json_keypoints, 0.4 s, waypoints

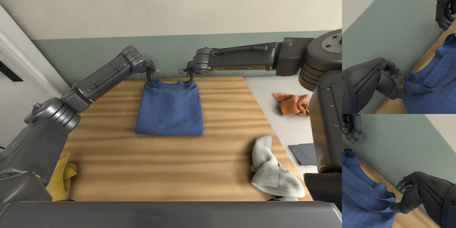R 651 -94 213, 13 1 -99, 99 8 13, 36, tips 13 15 104, 18 63 105, 4 64 106, -11 64 102, -24 66 92. L 657 98 213, 12 -2 -99, -98 14 -12, 36, tips 13 -15 104, 18 -63 105, 3 -63 105, -10 -63 102, -23 -65 92. Base. Head 0 54. Camera 127 0 639, 58 0 -82, 0 -100 0
{"right": {"points": [636.3, -95.4, 331.7, 623.8, -96.2, 209.1, 679.1, -92.0, 216.2], "thumb": [12.6, 15.0, 104.2], "index": [17.6, 63.1, 105.2], "middle": [3.7, 63.7, 105.5], "ring": [-10.6, 63.8, 102.2], "little": [-23.6, 65.7, 91.7]}, "left": {"points": [642.1, 100.9, 332.3, 629.5, 102.0, 209.8, 684.1, 94.2, 216.7], "thumb": [12.9, -15.1, 104.4], "index": [18.0, -63.4, 105.4], "middle": [3.5, -63.1, 105.1], "ring": [-10.5, -63.2, 102.1], "little": [-22.9, -64.9, 91.8]}, "base": [0.0, 0.0, 0.000], "head": [-0.001, 0.951]}

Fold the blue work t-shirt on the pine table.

{"right": {"points": [642.0, -93.7, 325.3, 623.6, -95.0, 203.1, 682.4, -91.1, 208.5], "thumb": [12.6, 12.0, 104.2], "index": [17.6, 66.6, 105.2], "middle": [3.7, 66.7, 105.5], "ring": [-10.6, 67.3, 102.2], "little": [-23.6, 68.7, 91.7]}, "left": {"points": [646.7, 98.6, 326.6, 629.0, 101.1, 204.4, 687.2, 93.2, 210.0], "thumb": [12.9, -12.1, 104.4], "index": [18.0, -66.4, 105.4], "middle": [3.5, -66.6, 105.1], "ring": [-10.5, -67.2, 102.1], "little": [-22.9, -68.9, 91.8]}, "head": [0.001, 0.951]}
